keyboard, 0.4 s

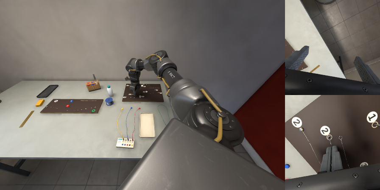R -69 575 677, -4 100 2, 33 0 95, 1. L -568 162 65, 0 100 0, -65 0 -76, 110. Base. Head -49 41. Camera 1423, 0 66 76, 100 0 0

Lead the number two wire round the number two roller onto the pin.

R> f1 z15
